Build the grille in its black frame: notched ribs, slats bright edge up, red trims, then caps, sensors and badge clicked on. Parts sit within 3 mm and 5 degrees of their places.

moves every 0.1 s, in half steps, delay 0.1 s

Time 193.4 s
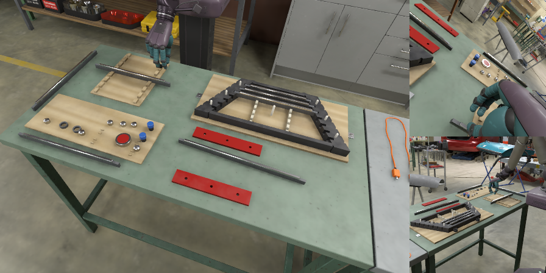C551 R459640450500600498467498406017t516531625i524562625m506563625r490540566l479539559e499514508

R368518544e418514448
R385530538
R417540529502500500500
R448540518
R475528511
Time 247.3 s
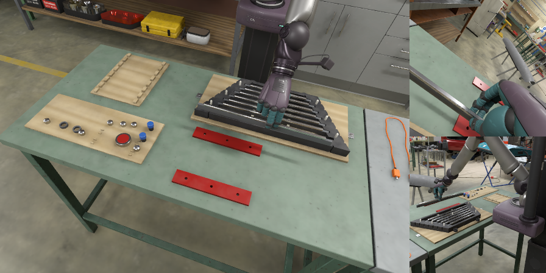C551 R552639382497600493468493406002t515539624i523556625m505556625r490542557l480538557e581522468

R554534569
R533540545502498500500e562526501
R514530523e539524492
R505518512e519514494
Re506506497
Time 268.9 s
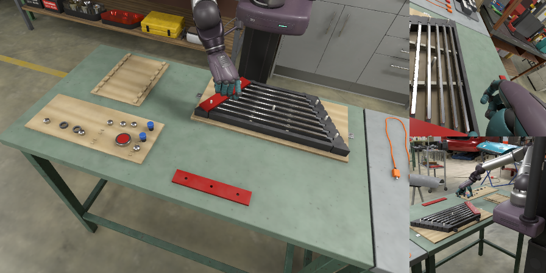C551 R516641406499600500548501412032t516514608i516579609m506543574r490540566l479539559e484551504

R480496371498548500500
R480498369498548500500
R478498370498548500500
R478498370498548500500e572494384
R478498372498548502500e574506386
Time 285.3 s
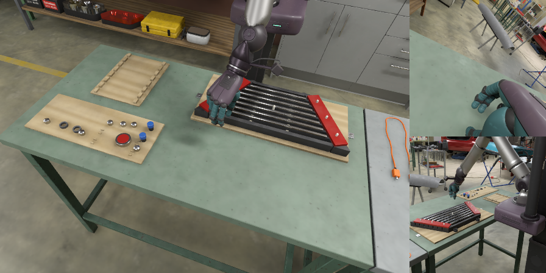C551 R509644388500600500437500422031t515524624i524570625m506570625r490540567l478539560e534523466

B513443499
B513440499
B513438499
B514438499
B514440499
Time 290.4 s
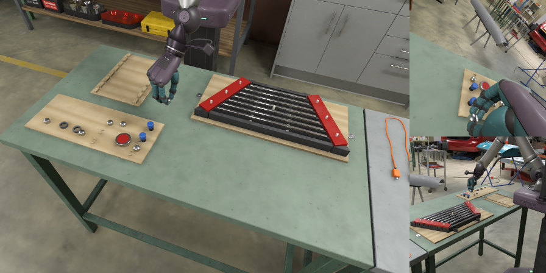C551 R476641405500600500437500422010t516532624i523558625m506556626r490541558l479540552e490517479

R627500541r500501499l500501499
R623504541
R619510540
R598518534r500501499l500501499
R571526525e531516487
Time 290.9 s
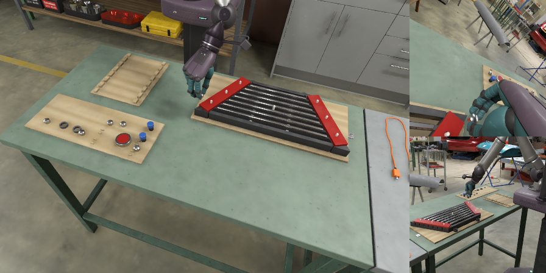C551 R501643413500600500437500422010t516532624i524557625m506556626r490542557l478541551e501517482

R542526516
hold
hold
hold
hold
R498500502
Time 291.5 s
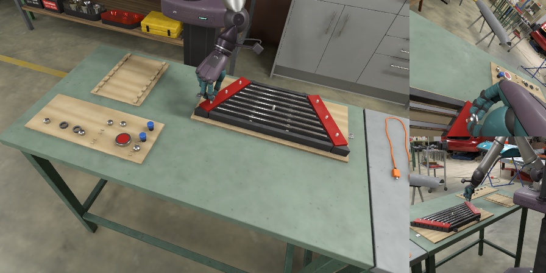C551 R506646414500600500437500422010t516532624i524557625m506556626r490542556l478542550e503519480

R496504500
R496508500
R496510500
R498512502t499514496m500491496r499501500
R498512502
R498514504
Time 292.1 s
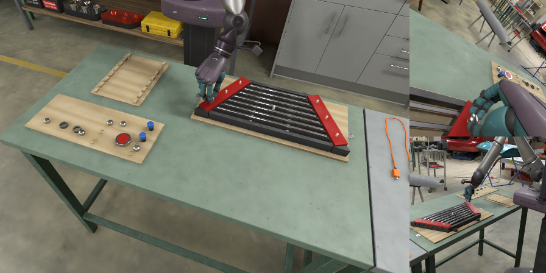C551 R506648414500600500437500422010t516532624i523557625m507556626r490543556l478542550e504520479

R498512502
hold
hold
hold
hold
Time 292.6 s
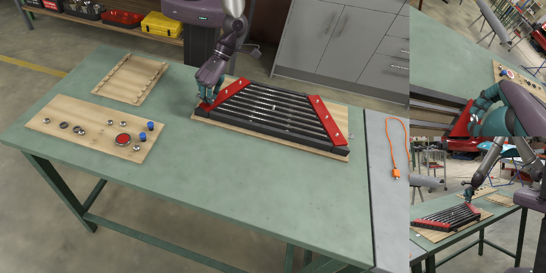C551 R506650414500600500437500422010t515532624i524557625m507556626r490543556l478542550e505521478

Rt500507498i500498499m499495498
Rt500501500i500499500m500499500
Rt500498500i500502500m500502500
Rt500496500i500504500m500504500
Rt500491500i500511500m500513499r500499502l500499501
Ri500510500m500513499r500500504l501498505
Rt500497500m500508500r500499504l500498504
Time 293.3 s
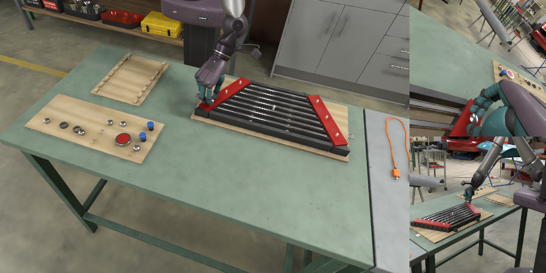C551 R506650414500600500437500422025t515525625i524565625m507565625r490542557l478541551e505521478

Rt500501500i500502500m499502500r500498506l501498506
R498492504m499499500r500498505
R498480504r500499504l501500504
R501472508l501500502
R506474517r500500502
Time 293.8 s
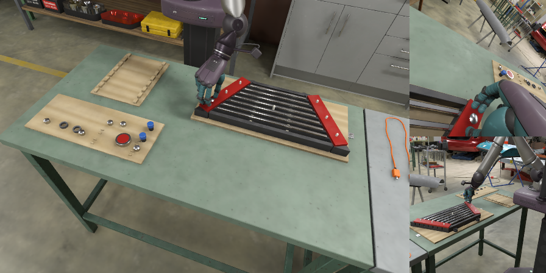C551 R506649414500600500437500422030t515524625i524569625m506569625r490540565l479539559e504520479

R509484527l500500501
R512494533
R509506529
R506520521
R503528510
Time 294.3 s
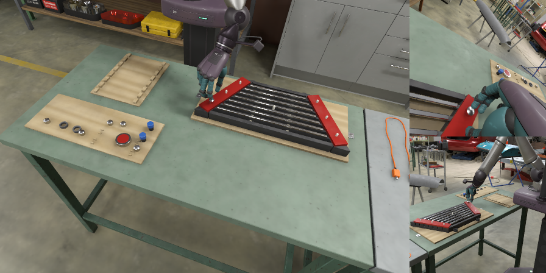C551 R508647419500600500437500422030t515524625i524569625m506569625r490540566l478539560e505518482

R501530508
R501530508i500500501
R501530508
hold
hold
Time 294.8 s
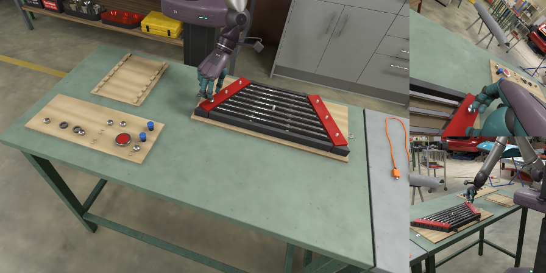C551 R507648419499600497437497422029t515524625i523568624m506569625r490540566l478539560e507519481

Ri500502502
Ri500503503
R501526510t500499500i501504503m500501500
R497510508i501505503
R486492503510498497500
R453486491508494497500i501505502
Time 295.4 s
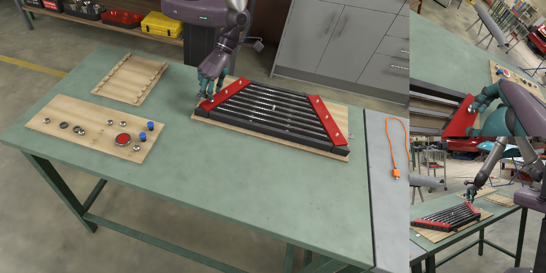C551 R508647419499600497437497422031t515524625i524568626m506570625r490540566l478539560e506518482

R413484477506490499500
R386484468504486498500i500501499
R376490465504484498500i499498498
R371496463502482498500
R371500463502482500500
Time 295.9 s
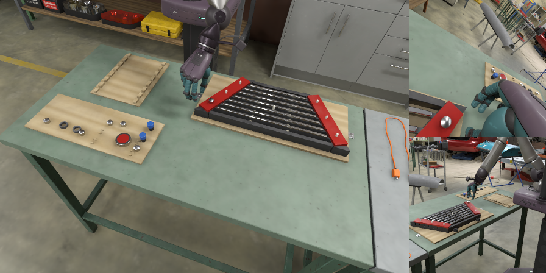C551 R489645413501600501444501417032t515523625i524571626m506570625r490540566l478539560e496517481

R370500466502482500500i500499500
R369500464502484500500
R369500464500484500500
R369502464500484500500
R371504463500482498500
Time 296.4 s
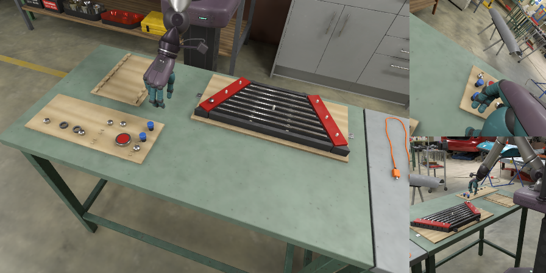C551 R463646405501600503455503411032t515523625i523570625m506570625r490540566l478539560e483520476

R372508465502482498500
R380520466500484498500
R392532471500486500500
R419542478500490500500
R448542487
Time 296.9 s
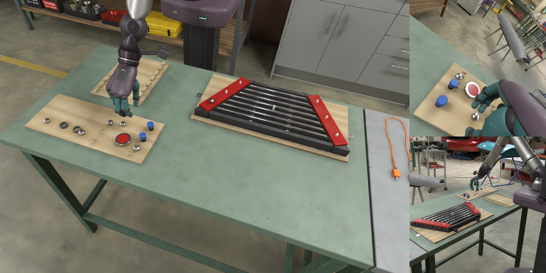C551 R438650398501600504466504406032t515523625i523570625m506570625r490540566l478539560e465527470

R475532495
hold
hold
hold
hold
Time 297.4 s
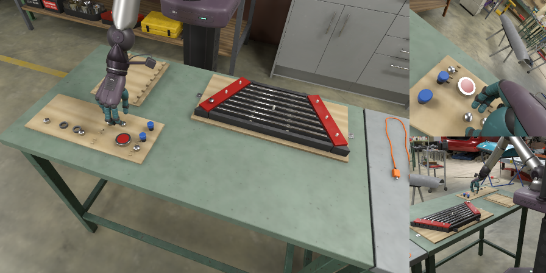C551 R434655396501600504467504406032t515523625i523570625m506570625r490540566l478539560e458531470

hold
hold
hold
R502500502
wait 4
R502516500496498500500
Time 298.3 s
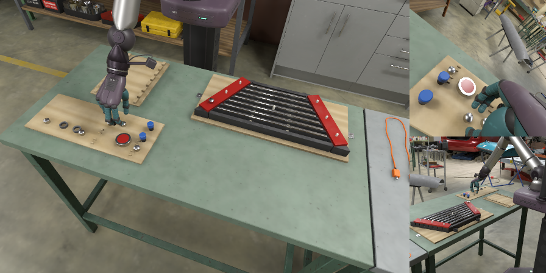C551 R434655396501600504467504406032t515523625i523570625m506570625r490540566l478539560e458531469

R502528498492498501500e396534527
R498532496492500501500e394540527
R497522494e425536518
R502514496e457524509
Re478514504
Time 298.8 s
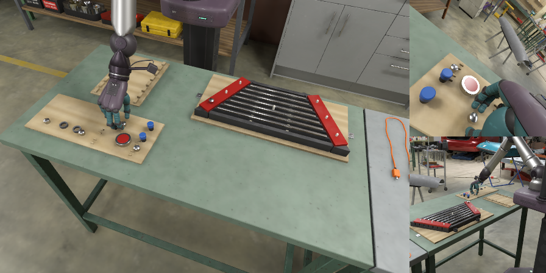C551 R434661395501600501467501405032t515523625i523570625m506570625r490540566l478539560e442537473

hold
hold
hold
R498498502498500502500t500506500i500495500m500495500
hold
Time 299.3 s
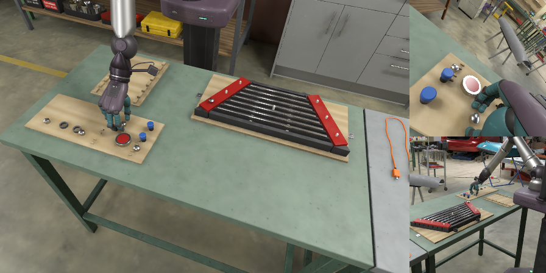C551 R434661395501600500467500405031t515523625i523569625m506570625r490540566l478539560e441538474

Rt500506500i500495500m500495500
Rt500505500i500495500m500495500
R500500504t500505500i500495500m500495500
Rt499505500i500494500m500495500
Rt499505500i500494500m500495500
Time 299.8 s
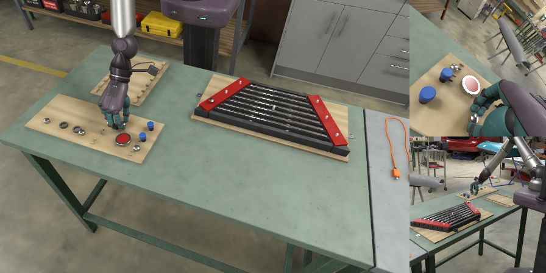C551 R434661395500600500467500405014t516532625i524561626m506562625r490540566l478539560e440538475

Rt500502499i500499499m500499499
Rt500507497i499497498m500497498r500500499l500500499
Rt501513495i499495497m500495497r500500497l501500497
R500490502t501516495i499493498m500494498e516490496
R500472502r500500497l501501497
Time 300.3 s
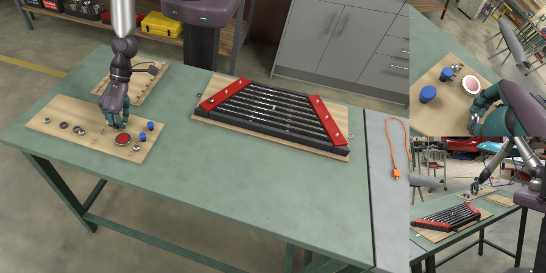C551 R434661395500600500467500405010t516535624i524559625m506560625r490540564l479539558e440538474

R502444502t501513496m500494497r500500497l501501497
R504416504m499493497
R525402511r500500497l500500498
R559406522
R590426535r500501497l500500498
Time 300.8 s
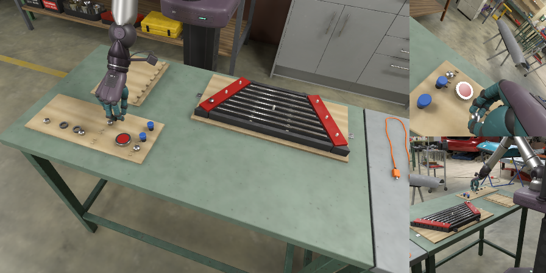C551 R436648396500600500468500405009t516536624i524559625m505560625r490540560l479540554e459524476

R611454543e582448534
R620478550e554460535
R626492551r500501498l500501498e539470530
R628498551e535476524
R630498551
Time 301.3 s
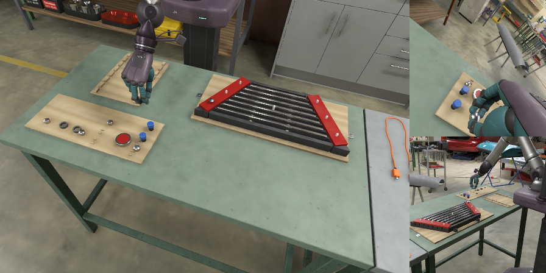C551 R460640405500600499467499406009t516536624i524559625m505560625r490542557l478541552e471516483

R630500553t500512496r500501499l500501500
R628500553
R628500551
R628500551
R628500551
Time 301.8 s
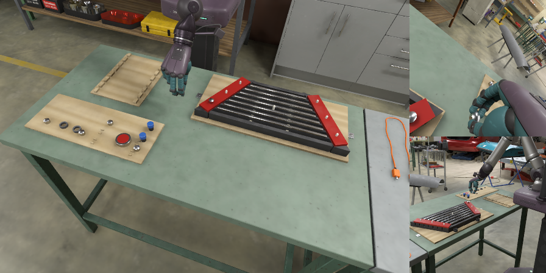C551 R486640415499600499467499406009t516536624i524559625m505560625r490543556l478542551e480513486

R628500551
R624504551
R620512550502500498500
R601522542
R572532531
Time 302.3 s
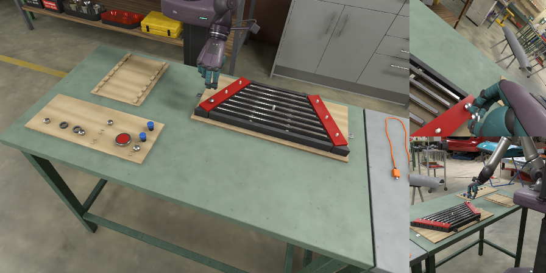C551 R512641425500600500467500406009t516536624i524559625m505560625r490543556l478542551e490514484

R542530520
R519520510
hold
hold
Rt499512496i498493497
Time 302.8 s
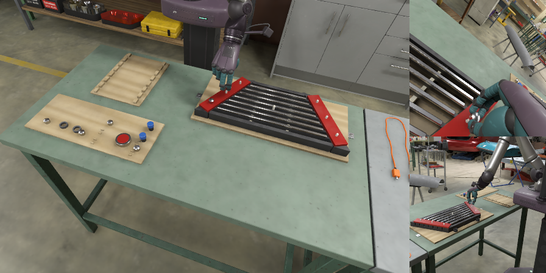C551 R520646428500600500467500406009t516536624i524559625m505560625r490543556l478542551e493516481

hold
hold
hold
R498498502
R496498502
hold
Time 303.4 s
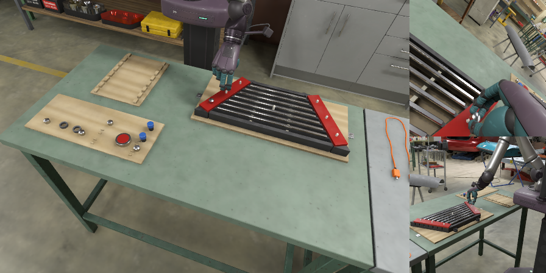C551 R520646428500600500467500406009t515535624i523558625m505560625r490543556l478542551e493516481

hold
R498498502
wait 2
R500500504
R502504504
R503508506
R503512506
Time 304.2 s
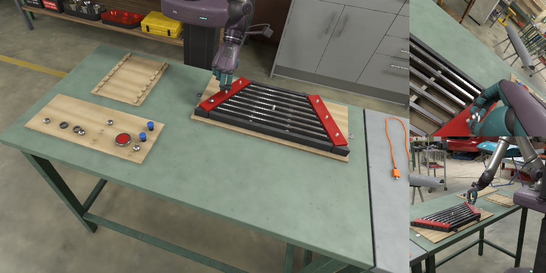C551 R520647428500600500467500405009t515535624i523558625m505560625r490543556l478542551e493517480

R500512504
R500514504
R498514502
R498512502
hold
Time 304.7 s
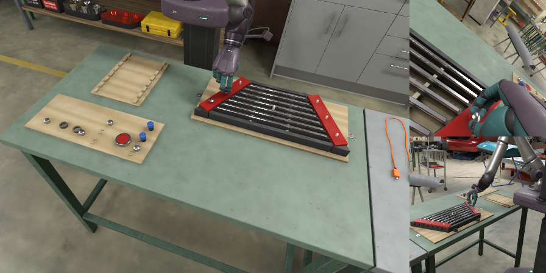C551 R520650428500600500467500406009t515535624i523558625m505560625r490543556l478542551e494519477

hold
hold
Rt500510497i499494499m500495498
Rt500504499i500498499m500498499
Rt500499500i500501500m500501500
Rt500497500i500503500m500503500
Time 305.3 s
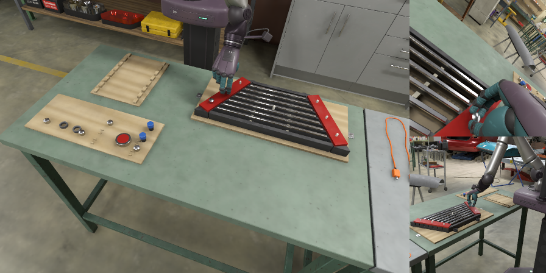C551 R520650428500600500467500406010t515535624i524559625m505560625r490543556l478542551e494519477

Rt500496500i500505500m500505500
Rt500491500i500509500m500509500r500500503l501498502
Ri500507500m501506500r500499504l500499503
Rr500497504l501498506
Rt500498500r500498505
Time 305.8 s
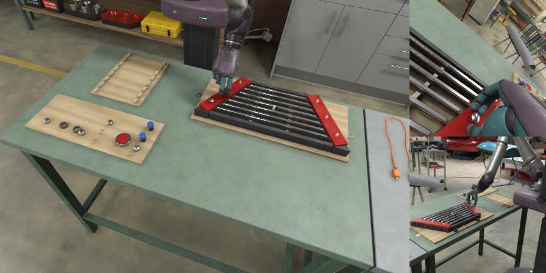C551 R520650428500600500467500406028t515526624i524568625m506569625r490542559l478540554e494519477

R498488504r500500504l500500502
R499474506r500500504l500500502
R498472518
R495480531r500500502
R496498535l500500501
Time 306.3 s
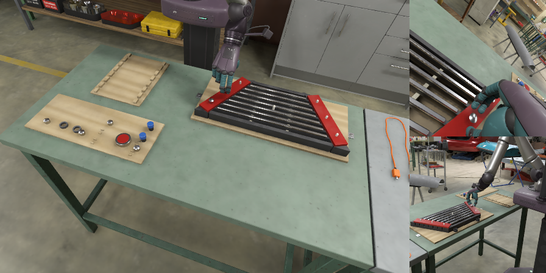C551 R520647429500600500467500406029t515525624i524568625m506569625r490540565l478539558e493516481

R497516528
R498528518
R497532510
R497532510502498502500
R497532510i500499501l501500501
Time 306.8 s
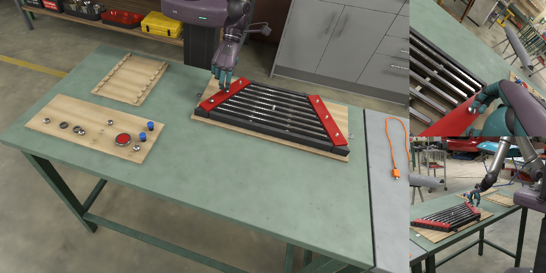C551 R520648432500600497467498406029t515525624i524569624m506569625r490540566l478539559e494517480

Ri500500502
R497530512508500499500
hold
hold
Ri500501503
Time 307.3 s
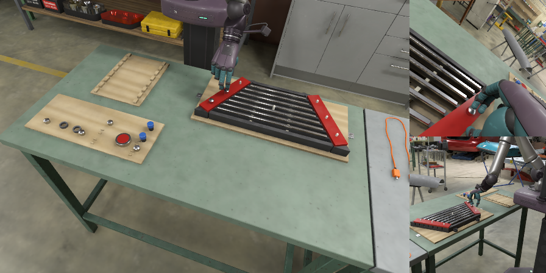C551 R519648432500600495467496406029t515525624i524568624m506569625r490541566l479539560e495517480

R497522510t500499500i500503503m500501500
R493502509
R476488501
R440482482i500503501
R404478466
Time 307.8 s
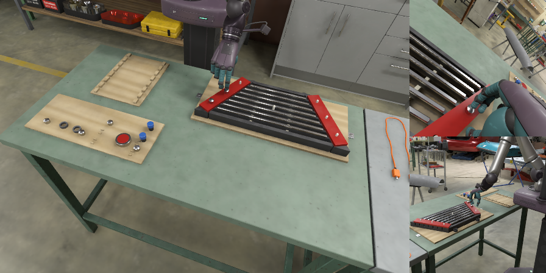C551 R516647432500600499468499405032t515524624i524571627m506570625r490541566l479539560e492515482

R383480456504500500500i500499499
R375490455
R372496451
R372500451i500500499
R372500453e455508493
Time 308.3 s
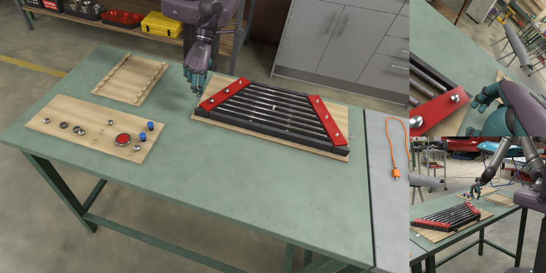C551 R492644421500600501468501405031t515524624i524570626m506570625r490541566l479539560e481514484

R370500453e455510491
R370500453502500500500e453512489
R370500453e450516485
R370500453
R370500451
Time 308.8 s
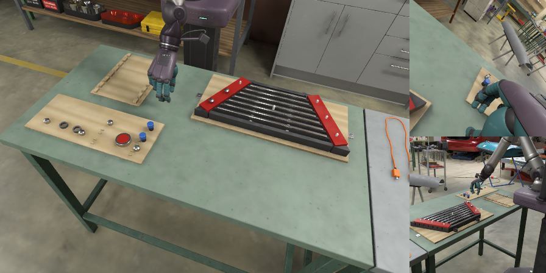C551 R466645411500600502468502405031t515524624i524570625m506570625r490541566l479539560e472516482

R370500451
R370500451
R372500451500500502500
R372500451
R372500451502502500500
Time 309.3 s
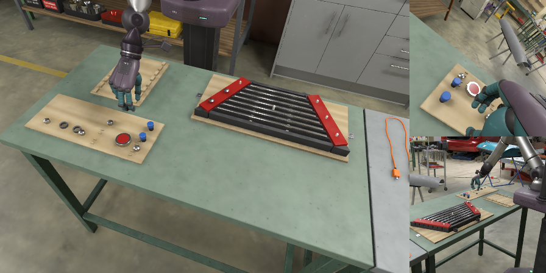C551 R439645400500600503468503405031t515524624i524570625m506570625r490541566l479539560e465523476

R372502453e479550454
R374504453e467558455
R377512455500500502500e455564458
R383528458
R402540466
